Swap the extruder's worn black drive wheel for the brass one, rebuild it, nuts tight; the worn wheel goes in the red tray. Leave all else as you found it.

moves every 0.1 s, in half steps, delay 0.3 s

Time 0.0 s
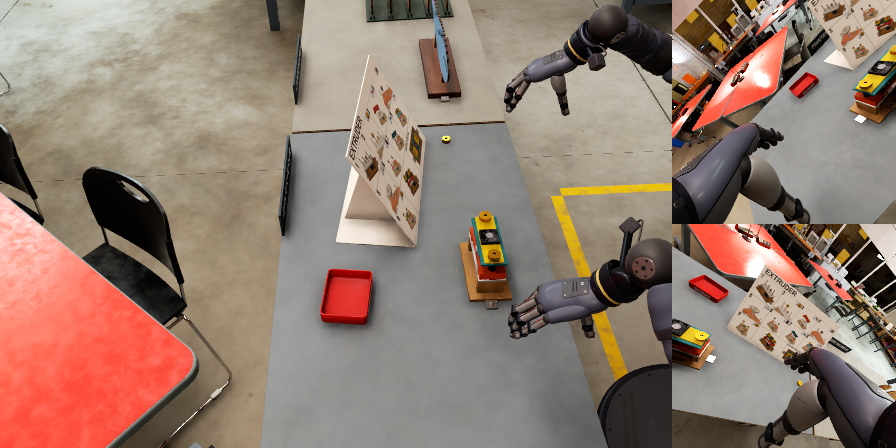C545 R596704540500600500403500525096t515488623i521606624m504606625r487607622l472604602e674698577 L575722407500600500597500475096t515512623i521394624m504394625r488393622l472396602e627715338

hold
R500496500 L500496500
R500484500e500484500 L500484500e500484500
R500468500e500468500 L500468500e500466500
R502454499e500458500 L502454499e498458501
R503452500e497456500 L502452499e497460502
R500456500e499460498 L500456500e497460502
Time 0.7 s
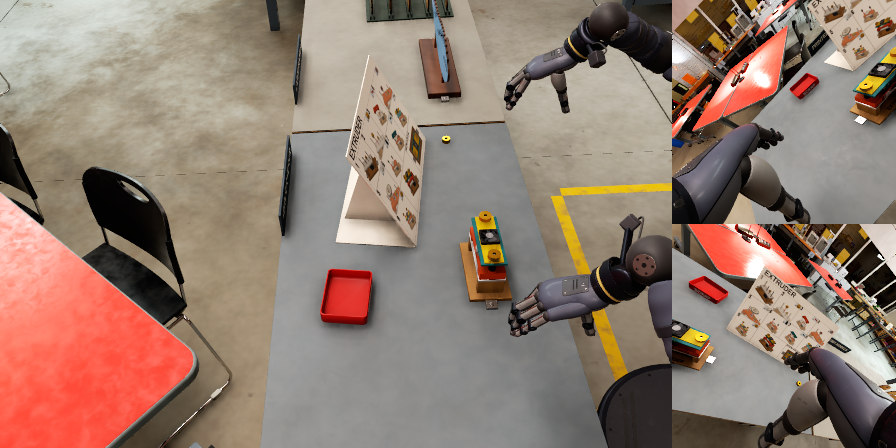C545 R596702540500600500403500525096t515488623i521606624m504606625r487607622l472604602e674696577 L575719407500600500597500475096t515512623i521394624m504394625r488393622l472396602e627713338

R500464500e500466500 L498464501e498464501
R500466500e500466500 L500466500e500466500
R500466500e500466500 L501468502e502466499
R500464500e500464500 L503464500e502464499
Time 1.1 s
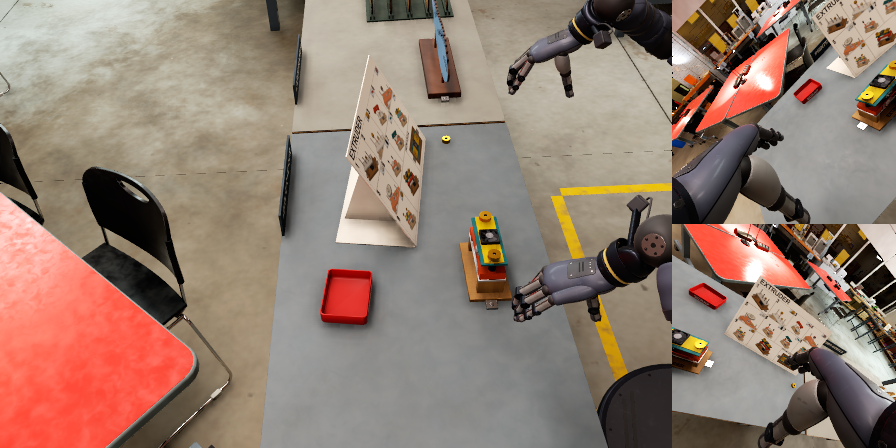C545 R596692540500600500403500525096t515488623i521606624m504606625r487607622l472604602e673687576 L575709407500600500597500475096t515512623i521394624m504394625r488393622l472396602e627704338

R500462500e500462500 L502460499e500462500
R500464500e501462502 L500462500e500462500
R500468500e503464500 L498468501e502464499
R500478500e504470502 L500478500e505470496
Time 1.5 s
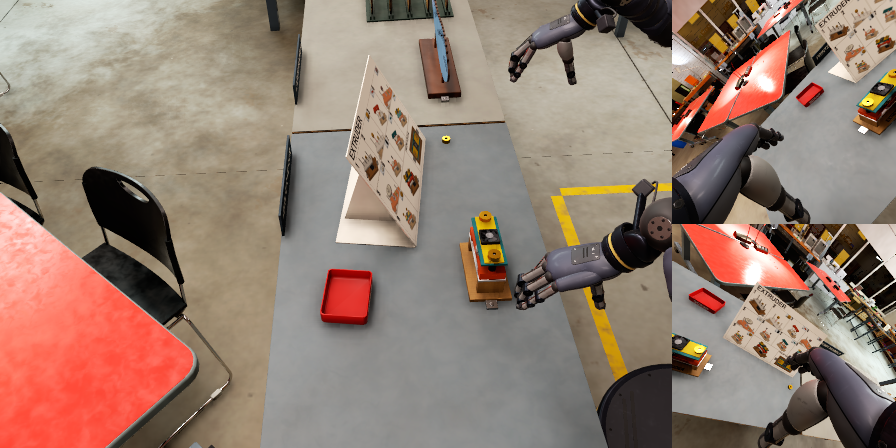C545 R596684540500600500403500525096t515488623i521606624m504606625r487607622l472604602e673679576 L575701407500600500597500475096t515512623i521394624m504394625r488393622l472396602e627697338

Le505484496
hold
R500500500
hold
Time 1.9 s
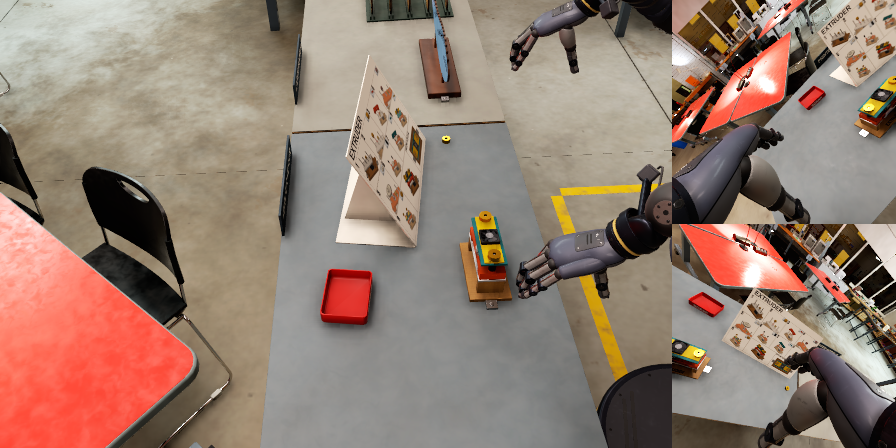C545 R596678540500600500403500525096t515488623i521606624m504606625r487607622l472604602e674672577 L575695407500600500597500475096t515512623i521394624m504394625r488393622l472396602e627689338

hold
B502500500
B511500500
B526500500
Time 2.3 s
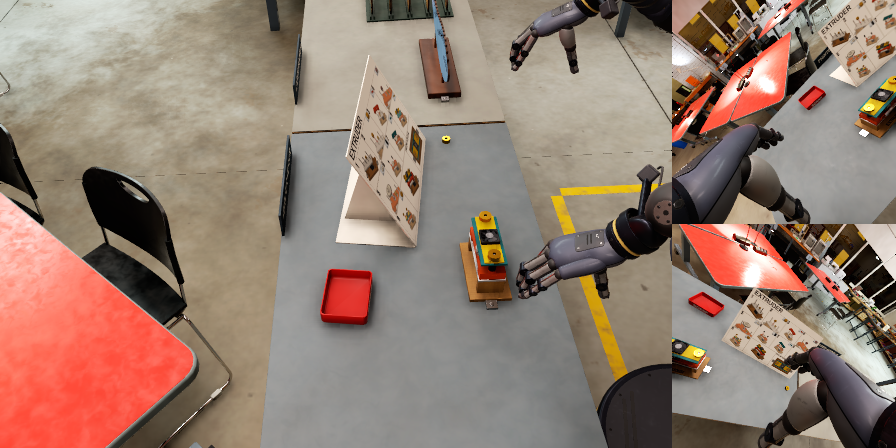C545 R596678540500600500403500525096t515488623i521606624m504606625r487607622l472604602e674671577 L575695407500600500597500475096t515512623i521394624m504394625r488393622l472396602e627688338

B541500500
B551500500
B555500500
B553500499
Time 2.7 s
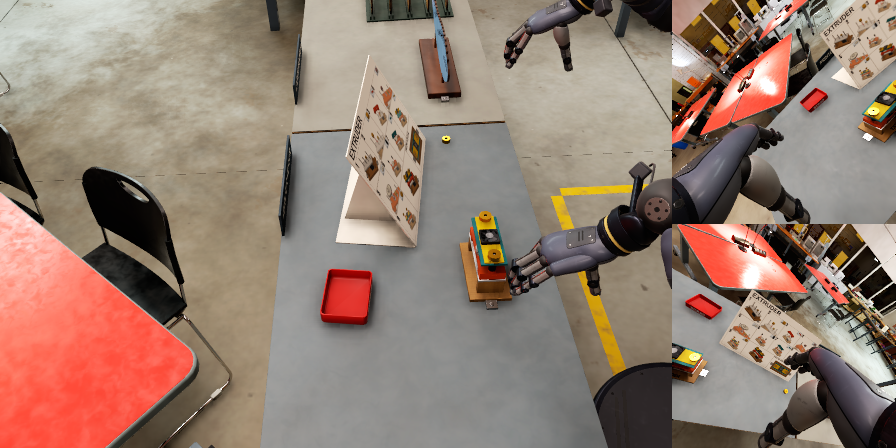C545 R591677541499600500403499525096t515488623i521606624m504606625r487607622l472604602e669671578 L570694409499600500597501475096t515512623i521394624m504394625r488393622l472396602e622688339

B545500499
B532500500
B517500500
hold
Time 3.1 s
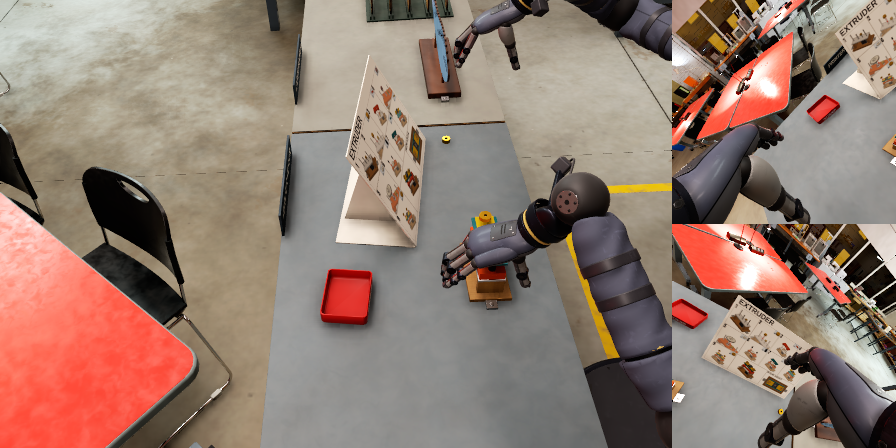C545 R565679548501600500403501525096t515488623i521606624m504606625r487607622l472604602e647671584 L545696415500600500597500475096t515512623i521394624m504394625r488393622l472396602e600688345

hold
hold
hold
hold
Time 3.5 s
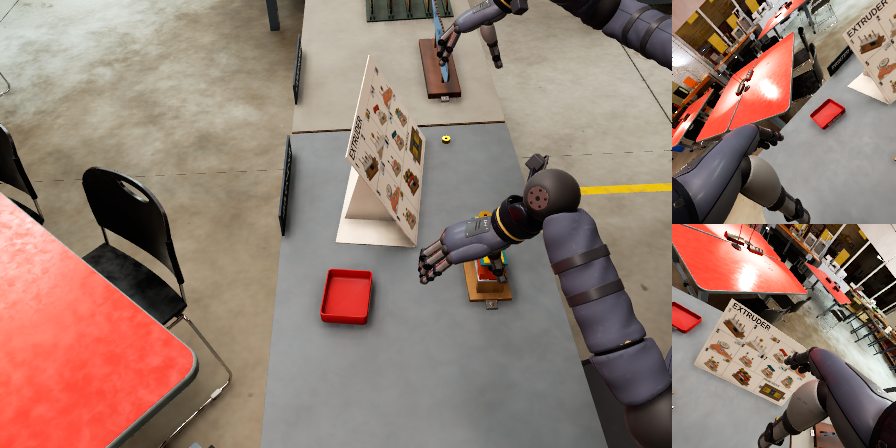C545 R560678549500600500403500525096t515488623i521606624m504606625r487607622l472604602e638671586 L539696417500600500597500475096t515512623i521394624m504394625r488393622l472396602e591688347

hold
hold
hold
E503502
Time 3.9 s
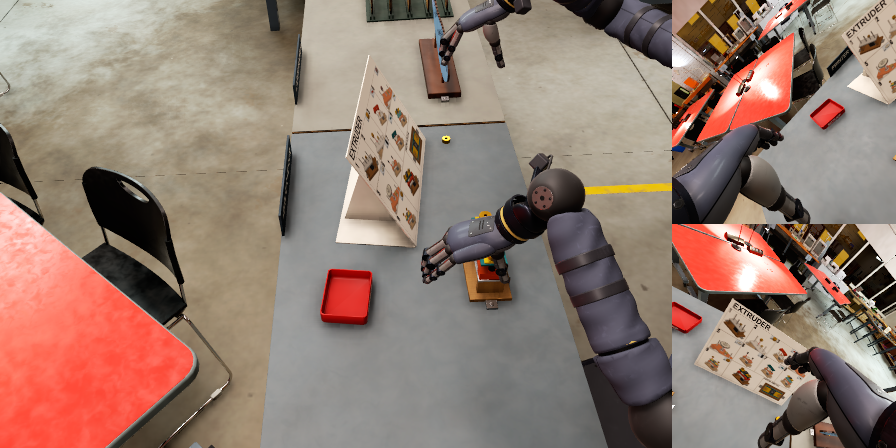C545 R560678549500600500403500525096t515488623i521606624m504606625r487607622l472604602e638671586 L539696417500600500597500475096t515512623i521394624m504394625r488393622l472396602e591688347

E522513
E552532
E582550
E597560
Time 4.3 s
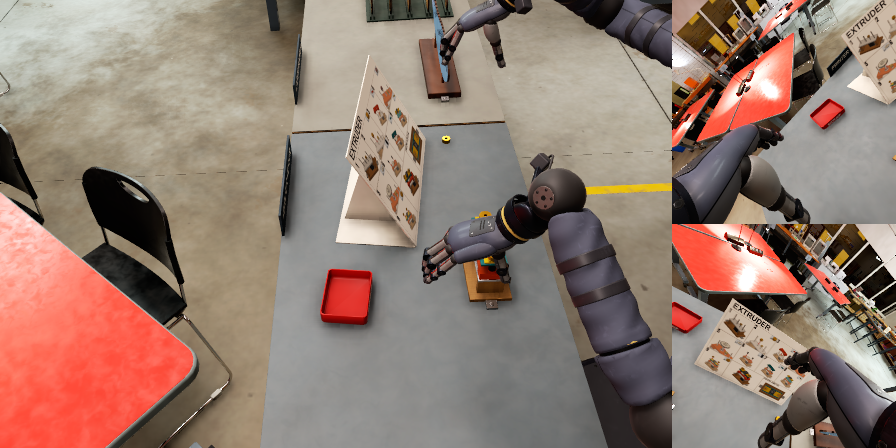C545 R561678549500600500403500525096t515488623i521606624m504606625r487607622l472604602e638671586 L540695417500600500597500475096t515512623i521394624m504394625r488393622l472396602e591688347

E592557
E565540
hold
hold
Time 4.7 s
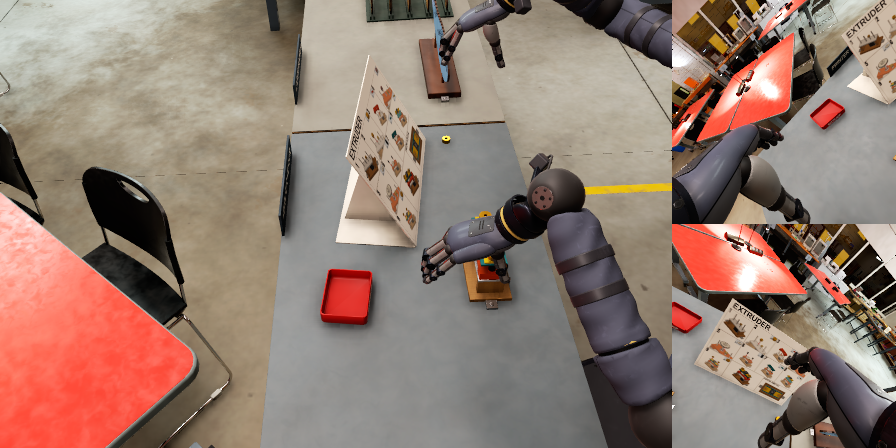C545 R560678549500600500403500525096t515488623i521606624m504606625r487607622l472604602e638671586 L539695417500600500597500475096t515512623i521394624m504394625r488393622l472396602e591688347

hold
hold
hold
hold
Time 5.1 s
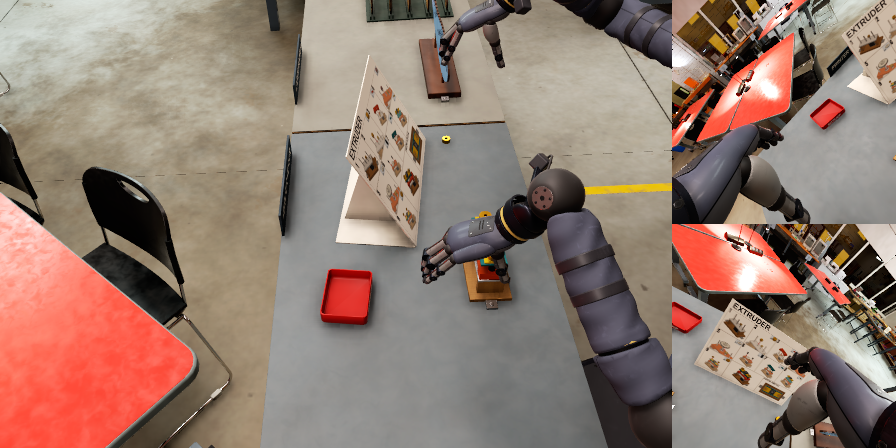C545 R560678549500600500403500525096t515488623i521606624m504606625r487607622l472604602e638671586 L539695417500600500597500475096t515512623i521394624m504394625r488393622l472396602e591688347

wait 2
Ri501500500r500487501l500497502
Ri502500500m501500500r500460494l502476507
Ri502500500m502500500r502439468l506444494
Rm502500500r503450451l507439465
Rr502476453l504463454
Rr501496474l501491465
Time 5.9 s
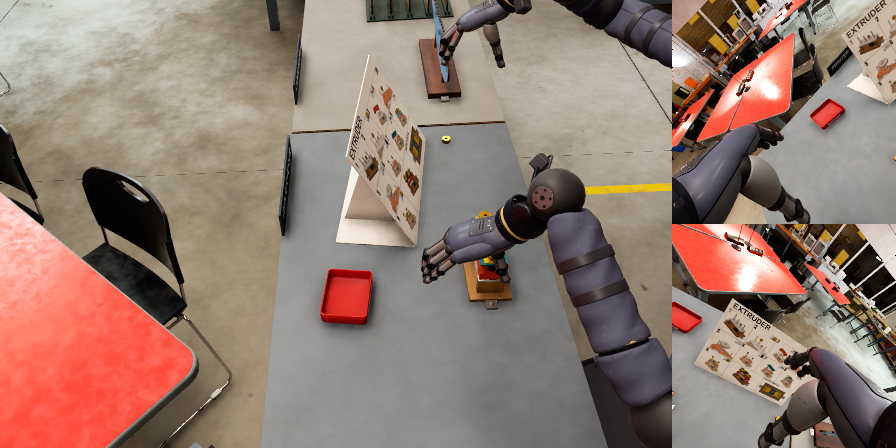C545 R560678549500600500403500525096t515488623i522605624m504606625r487589622l472597606e638671586 L539695417500600500597500475096t515512623i521394624m504394625r488393622l472396602e591688347

Rr500500491l500500488
Rl501500498
Rl501500498 Lm500503500
Rl500501497 Li498500500m500520498r500513502l500503502
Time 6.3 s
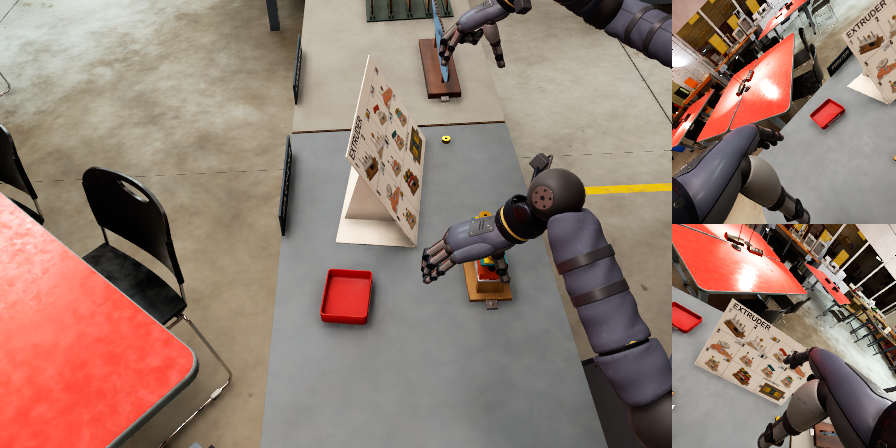C545 R560678549500600500403500525096t515488623i523606624m506606625r490540568l478538565e638671586 L539695417500600500597500475096t515512623i521394624m504394625r488393622l472396602e591688347

Li496500500m500547483r500546492l502524507
Li495500500m502555459r502561468l506556494
Lm502539454r503549450l507561465
Rl501500500 Li498500500m502515468r502521455l504537454
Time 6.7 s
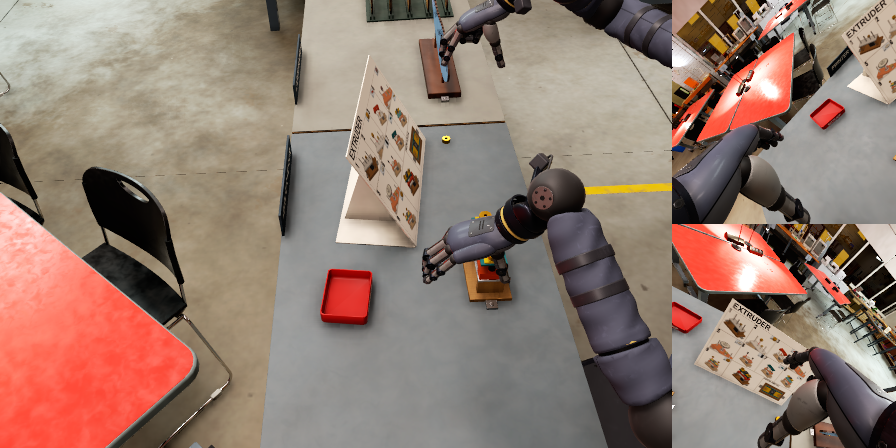C545 R560678549500600500403500525096t515488623i523606624m506606625r490540567l479538561e638671586 L539695417500600500597500475096t515512623i521394624m504400625r488396622l472396603e591688347

Lr501504476l501509465
Lm500500496l500500488
Rt500502501i500497501m500498500 Lt500499500i500502500r500499497l501499495
Rt500510501i500487501m500490500 L509510495500506500500t500490501i500510501
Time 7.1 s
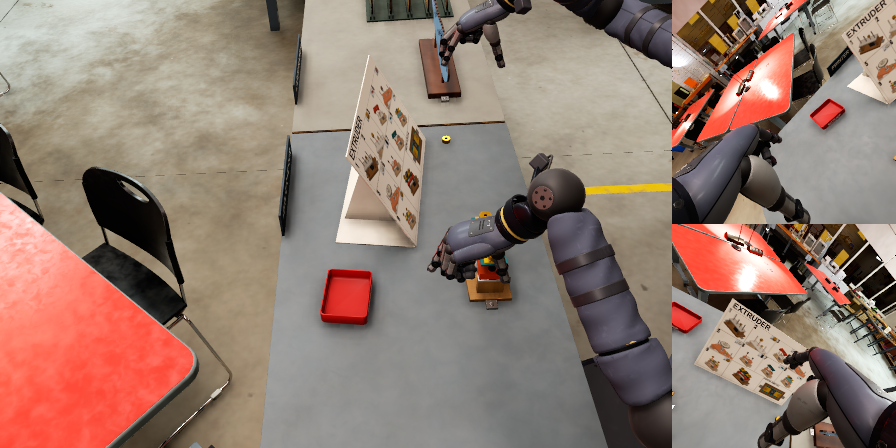C545 R560678549500600500403500525096t515488623i523606624m506606625r490540567l478539560e638671586 L539695417500600500597500475071t515512623i516396624m506456578r490460576l479463575e591688347

R500500500500498500500t500511501i500486501m500488500 L521524490500512500500t500487501i500513501
Rt500514501i501489500m500488500 L538540480500522500500t500486499i500515494
Rt500512500i501490500m500488500 L553556470500532500500t500488493i500514487
Rt500512500i500489500m500488500 L562566465500538500500t500487486i500513484
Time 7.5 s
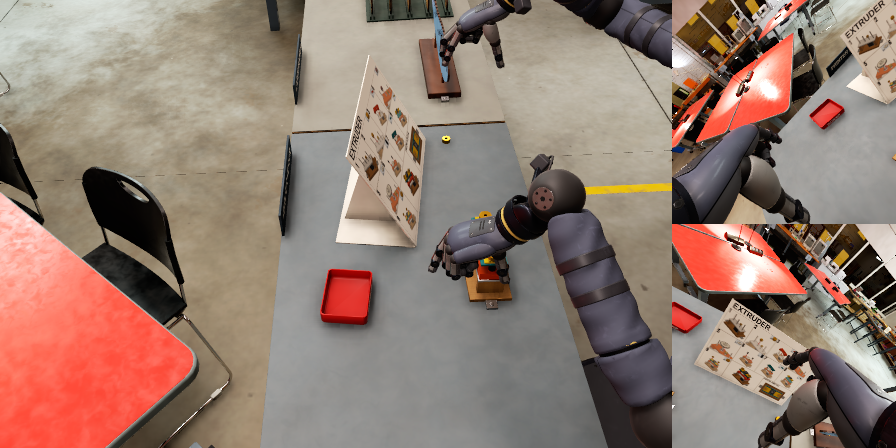C545 R560678549500600500403500525095t515491624i523600626m506603625r490540567l479539560e638671586 L540696416500600500596500473067t515509624i516399625m506456574r490460566l479461560e592689346

Rt500512500i500489500m500488500 L564566465502538500500t501489485i501510489
Rt500511500i500489500m500488500 L563566467502538500500t501489489i501510495
Rt500510500i500488500m500488500 L563568469500538500500t501488495i501510499
Rt500509500i500494500m500493500 L563568469500538500500t501492498i501505500
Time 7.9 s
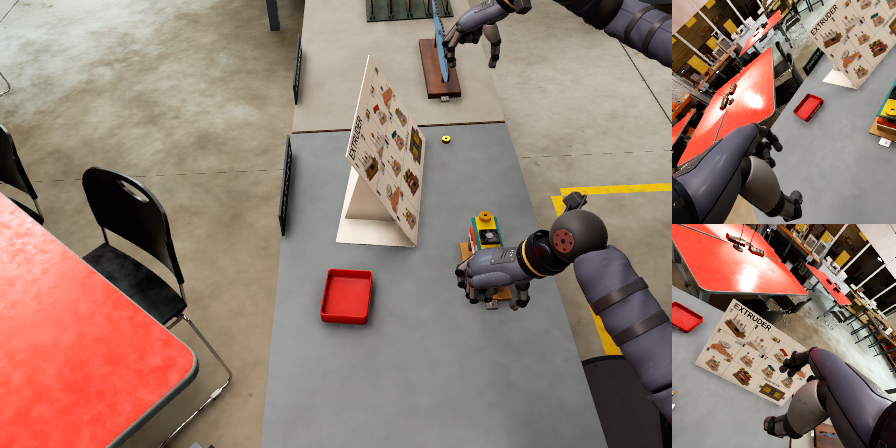C545 R560678549500600500403500524063t515508625i524584626m506587625r490540567l479539560e638671586 L550708411500600499588500453038t516490618i516420613m506456574r490459566l479461560e610685333

Rt500502500i500496500m500495500 L561566467502536500500t500497499i500504500e558420497
Rt500503500i500498500m500497500 L549556472502530500500i500502500e538454500
Rt500505499i500495499m500497499r500500499 L536540478502524500500
Rt500501500i500499500m500499500 L521524488500514498500t500497500
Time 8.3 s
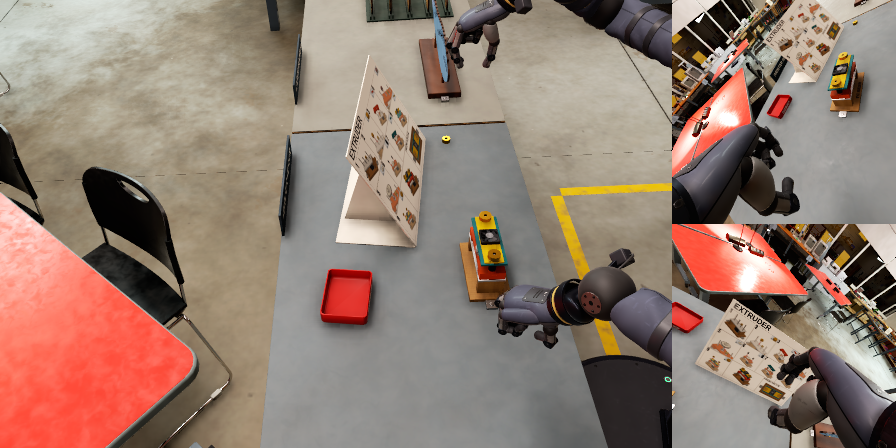C545 R560678549500600500403500524037t515520625i524571626m506572625r490540567l479539560e638671586 L564723404500600499571500429018t517477607i517431608m506456574r490459566l479461560e630661325

Rt500501500 Lt500498500i500501499
L500502502t500494498i501507497m500500499r500500499l500500498
Rt500501500i500501500 L500500500t500499500i500501500m501500500r500501500l500500499
Lt501494498i501506498m500500499r500500499l500500499
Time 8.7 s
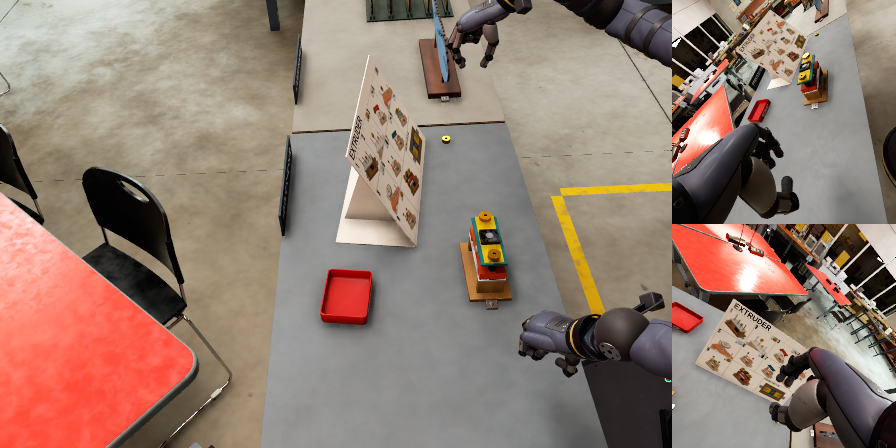C545 R560678549500600500403500524029t515524624i524567625m506569625r490540566l479539560e638671586 L573732399500600500557500418017t517476606i517433608m506456574r490459566l479461560e636654325

Lt501501501i500497501m500500501r500500501l500500501
hold
R502502496498500500500 Li499496501
R501506490494498499500
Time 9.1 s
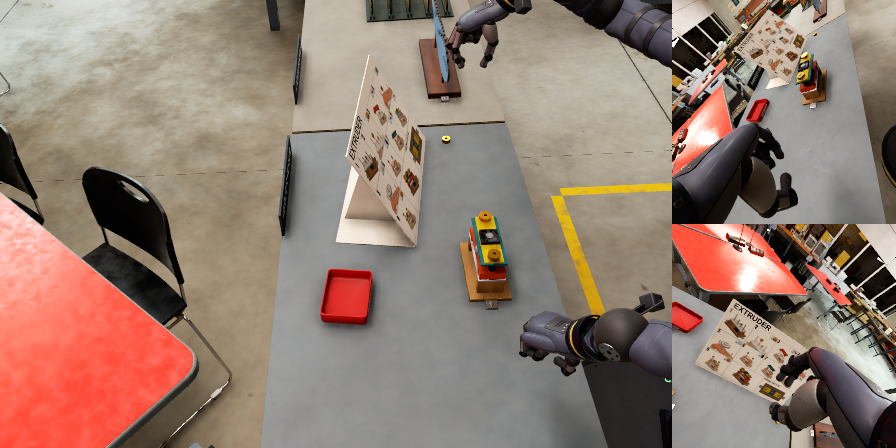C545 R560678549500600500403500524030t515524624i524569626m506570625r490540566l479539560e638671586 L573732399500600500557500418011t517472606i518436607m506456574r490460566l479461559e636654325

R502510484490496497500
R503512477485494496500
R505516471481492496500e504504504
R508518463477492495500e504506502
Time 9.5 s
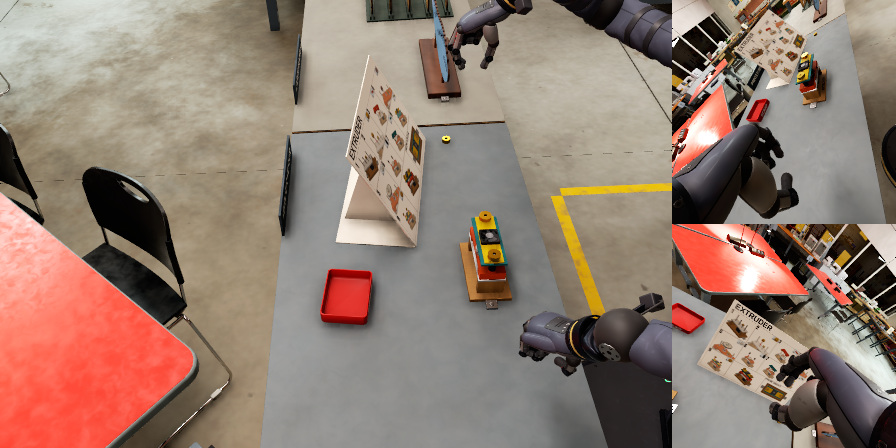C545 R560679548501600498403501524030t515524624i524569626m506570625r490540566l479539560e638672586 L573732399500600500557500418013t518473606i517433607m506456574r490460566l478461560e636654325

R511516458471492493500e504510502
R513516452467490492500e504514502
R514514448463490490500e504516502
R518510444458492489500e508518503
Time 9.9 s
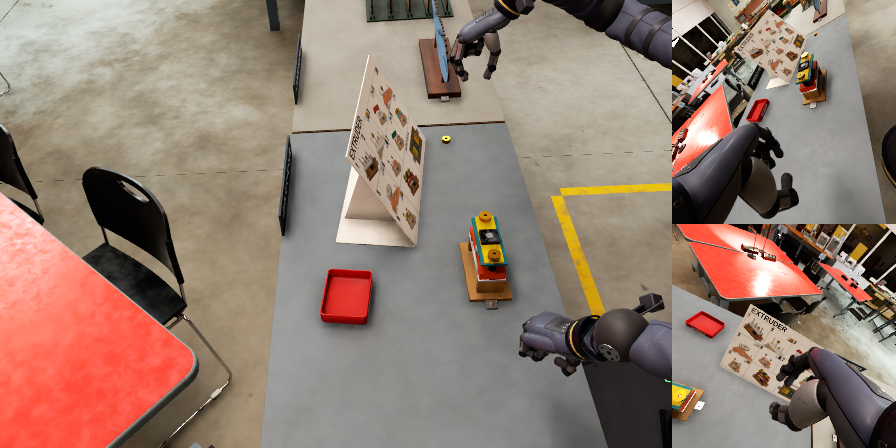C545 R562682541504599485402507518030t515524624i524569626m506570625r490540566l479539560e639674587 L573732399500600500557500418013t518473606i517433607m506456574r490460566l478461560e636654325

R522504441454494487500e513516505
R525498439450492484500e513518505
R527490439448494482500e513520505
R527480441443496478500e510522503
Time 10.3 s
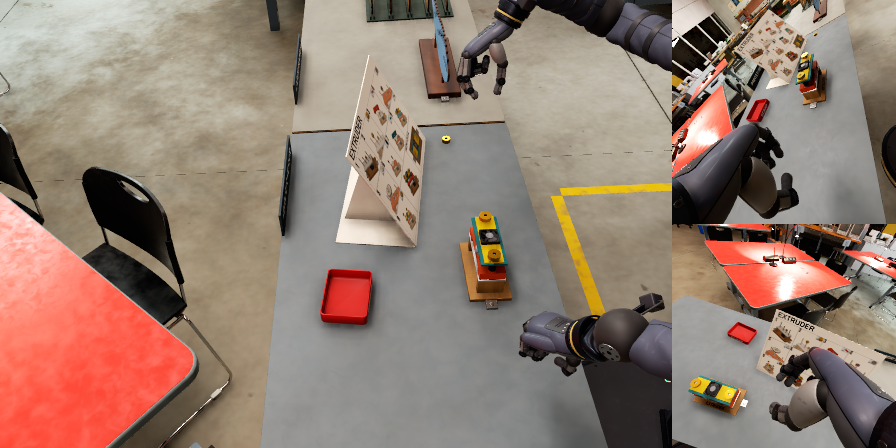C545 R565685529513590459402518508030t515524624i524569626m506570625r490540566l479539560e640677587 L573732399500600500557500418013t518473606i517433607m506456574r490460566l478461560e636654325

R526470445439498477500e512524503
R525460451437500473500e512524503
R522448461432502469500e517522504
R517440472430504466500e519524504
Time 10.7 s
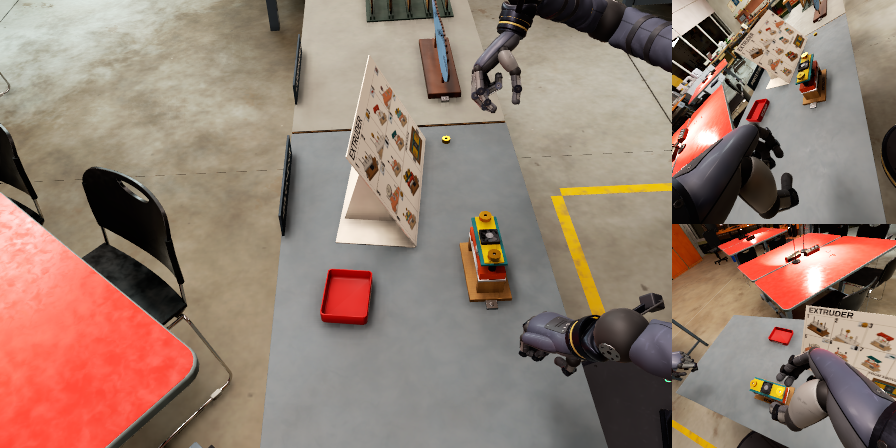C545 R572681514527565429405532493030t515524624i524569626m506570625r490540566l479539560e643681588 L573732399500600500557500418013t518473606i517433607m506456574r490460566l478461560e636654325

R508436485429506462500e516522502
R500432500429508458500e518524502
R490432517426510454500e520524502
R480436533426510450500e520524502
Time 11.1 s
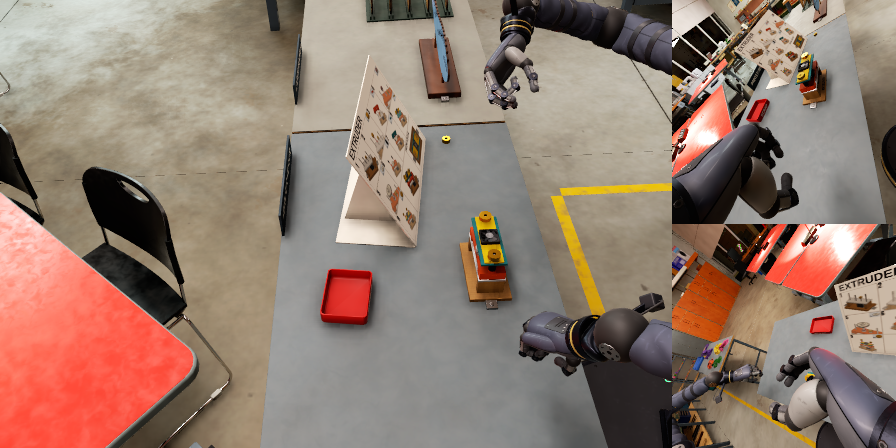C545 R577669504534515407414545475030t515524624i524569626m506570625r490540566l479539560e646686589 L573732399500600500557500418013t518473606i517433607m506456574r490460566l478461560e636654325

R467442546425510444500e520522502
R452452560425512438500e520522502
R437466568422512430500e516520500
R421482565416508415500e506516497
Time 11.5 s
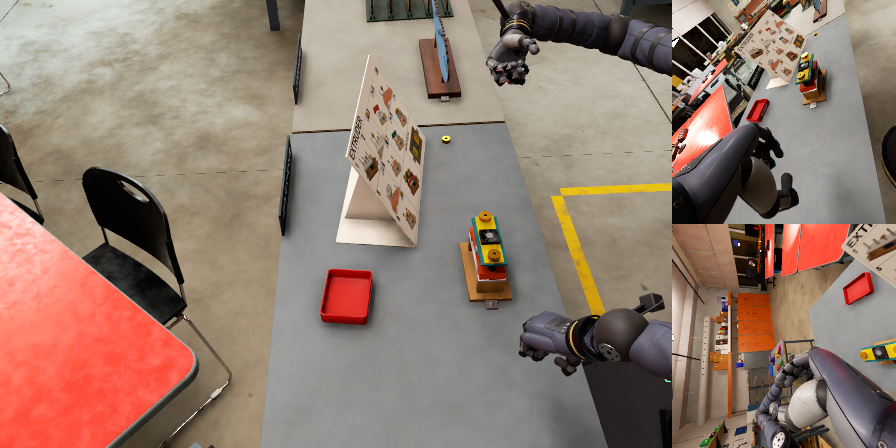C545 R574652507522454414429553454030t515524624i524569626m506570625r490540566l479539560e651691589 L573732399500600500557500418013t518473606i517433607m506456574r490460566l478461560e636654325

R411500548415502403500
R416518524420498402500
R426532504425494408500
R439544491428492412500
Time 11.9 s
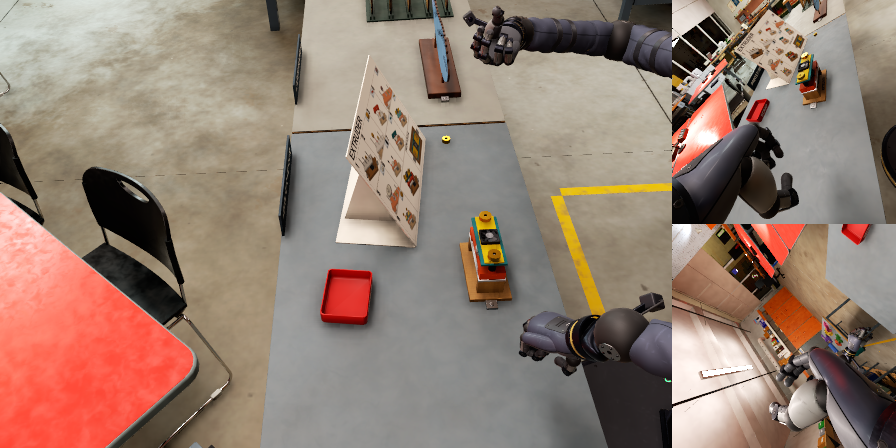C545 R559642523478413455453549427030t515524624i524569626m506570625r490540566l479539560e654695589 L573732399500600500557500418013t518473606i517433607m506456574r490460566l478461560e636654325

R452556481430492413500
R463564476432496417500e473494491
R475570471434498419500e473492491
R488574469437502421500e475490491
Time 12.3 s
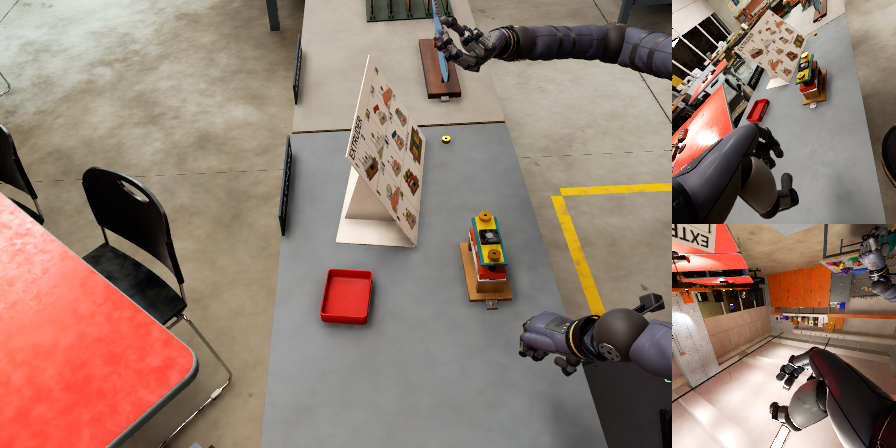C545 R540650527422438500483521404030t515524624i524569626m506570625r490540566l479539560e649695588 L573732399500600500557500418013t518473606i517433607m506456574r490460566l478461560e636654325

R500580464441504422500e477488493
R512578462445508426500e477490491
R522576461449512427500e477492491
R530570464454516431500e477490491
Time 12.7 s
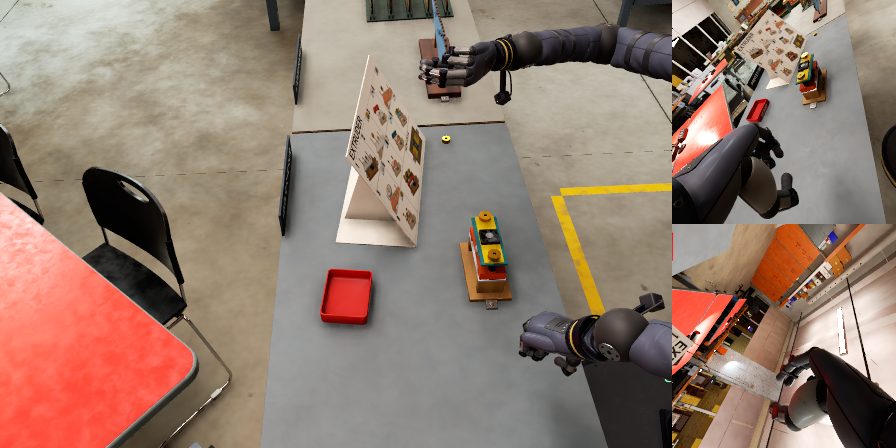C545 R533667522401500515486480403030t515524624i524569626m506570625r490540566l479539560e643694586 L573732399500600500557500418013t518473606i517433607m506456574r490460566l478461560e636654325

R536566466458518434500e479490492
R541560469465520440500e479488490
R545556471469522443500e481488492
R548548476474522447500e483490492
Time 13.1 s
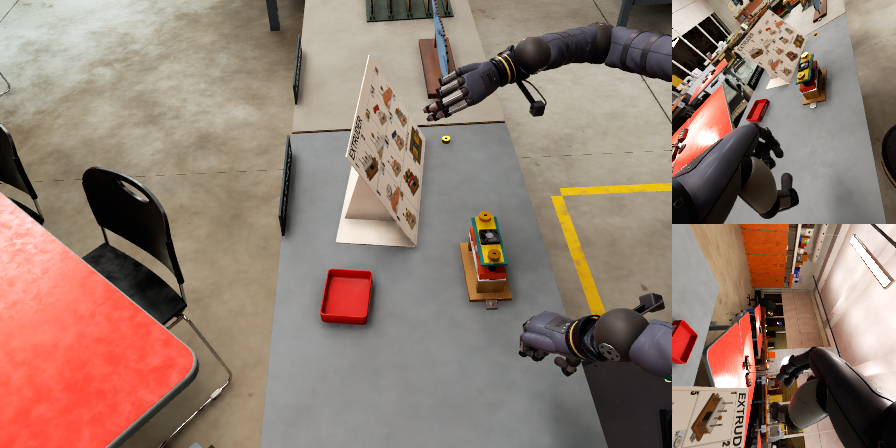C545 R538686513418556512460459418030t515524624i524569626m506570625r490540566l479539560e638692583 L573732399500600500557500418013t518473606i517433607m506456574r490460566l478461560e636654325

R548544480480524452500e483490492
R546538483485524457500e485492494
R545532487488522461500e487492493
R541526491490520465500e489492495
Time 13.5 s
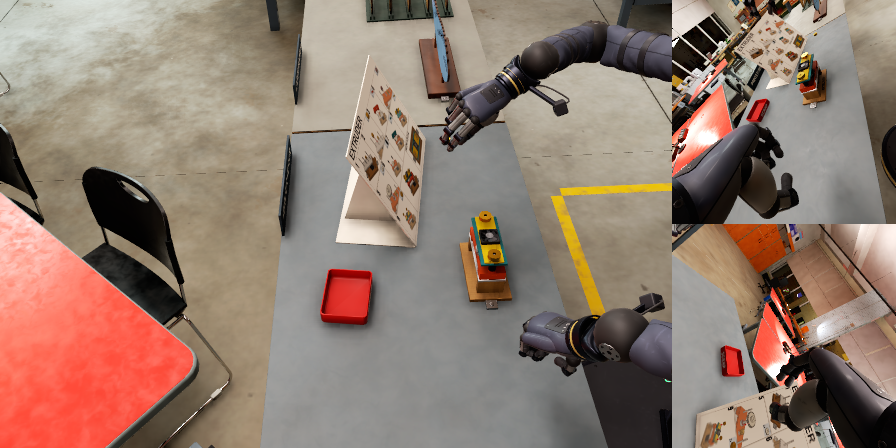C545 R549700507451587505431465436030t515524624i524569626m506570625r490540566l479539560e634690582 L573732399500600500557500418013t518473606i517433607m506456574r490460566l478461560e636654325

R537522492493520471500e489492495
R532518494495518474500e489494495
R528514497498514478500e491496495
R522512498498512484500e494496497
